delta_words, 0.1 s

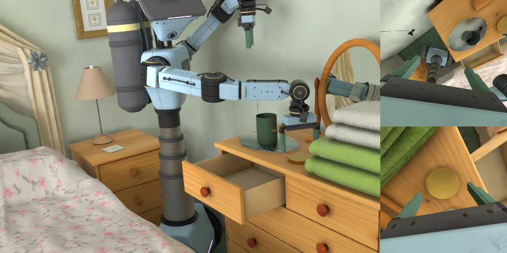R 348 524 1466, -1 100 0, -99 -1 -16, 110. L 241 181 1869, 0 100 0, -22 0 -98, 110. Camera 720, -2 27 96, 100 9 0

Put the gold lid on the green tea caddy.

R down 15 near 4 L right 0
